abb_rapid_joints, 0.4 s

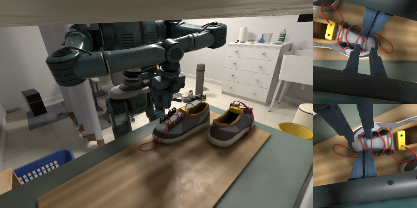R joints 77 23 -83 101 -91 95 80, 381 -39 168, -19 2 -98, 2 100 1, 2. L joints 86 3 -103 124 -130 98 -59, 335 -39 170, 55 -1 -83, -3 -100 0, 20. Torso joints 495. Base. Camera 832 -354 447, -77 46 -45, 53 85 -6
T_ROB_R: MoveAbsJ [76.8,22.8,-83.0,101.5,-90.7,95.5,79.6], vmax, fine, tool0;
T_ROB_R: g_MoveTo 2.4;
T_ROB_L: MoveAbsJ [86.1,3.0,-103.2,123.6,-129.5,98.4,-59.5], vmax, fine, tool0;
T_ROB_L: g_MoveTo 20.4;
Set_torso [494.8];
Set_base [0.0,0.0,0.0];

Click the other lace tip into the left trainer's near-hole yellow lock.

T_ROB_R: MoveAbsJ [76.7,22.9,-82.9,101.5,-90.7,95.4,80.1], vmax, fine, tool0;
T_ROB_R: g_MoveTo 0.0;
T_ROB_L: MoveAbsJ [86.0,3.2,-103.3,122.9,-129.6,98.0,-59.7], vmax, fine, tool0;
T_ROB_L: g_MoveTo 12.4;
Set_base [0.1,0.0,0.0];
